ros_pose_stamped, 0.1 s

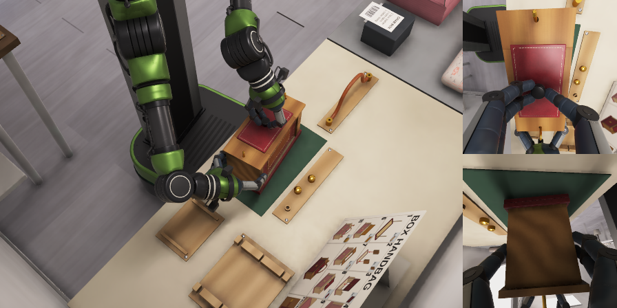R 415 -311 872, 0 81 -59, -100 0 0, 94, tips 0 -55 146, 12 56 147, -12 56 147. L 418 -207 954, -1 1 -100, 99 -14 -1, 13, tips 0 15 145, 12 -16 147, -12 -13 145. Base. Camera 763 -846 2039, -29 41 -86, 85 52 -4
right_pose: {position: {x: 0.4147, y: -0.3112, z: 0.8724}, orientation: {x: -0.628, y: 0.631, z: 0.322, w: 0.322}}
right_gripper: {position: 0.0944}
right_thumb: {thumb_x: 0.0000, thumb_y: -0.0553, thumb_z: 0.1456}
right_index: {index_x: 0.0115, index_y: 0.0562, index_z: 0.1467}
right_middle: {middle_x: -0.0115, middle_y: 0.0562, middle_z: 0.1470}
left_pose: {position: {x: 0.4179, y: -0.2069, z: 0.9543}, orientation: {x: -0.756, y: -0.655, z: 0.002, w: 0.006}}
left_gripper: {position: 0.0129}
left_thumb: {thumb_x: 0.0000, thumb_y: 0.0152, thumb_z: 0.1447}
left_index: {index_x: 0.0115, index_y: -0.0162, index_z: 0.1467}
left_middle: {middle_x: -0.0115, middle_y: -0.0134, middle_z: 0.1453}
base: {forward: 0.0000, left: 0.0000, turn_left: 0.000}

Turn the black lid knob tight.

right_pose: {position: {x: 0.4146, y: -0.3112, z: 0.8724}, orientation: {x: -0.629, y: 0.631, z: 0.322, w: 0.322}}
right_gripper: {position: 0.0795}
right_thumb: {thumb_x: 0.0000, thumb_y: -0.0460, thumb_z: 0.1463}
right_index: {index_x: 0.0115, index_y: 0.0489, index_z: 0.1471}
right_middle: {middle_x: -0.0115, middle_y: 0.0477, middle_z: 0.1475}
left_pose: {position: {x: 0.4185, y: -0.2061, z: 0.9535}, orientation: {x: -0.897, y: -0.442, z: -0.001, w: 0.002}}
left_gripper: {position: 0.0000}
left_thumb: {thumb_x: 0.0000, thumb_y: 0.0041, thumb_z: 0.1404}
left_index: {index_x: 0.0115, index_y: -0.0041, index_z: 0.1425}
left_middle: {middle_x: -0.0115, middle_y: -0.0076, middle_z: 0.1432}
base: {forward: 0.0000, left: 0.0001, turn_left: 0.000}
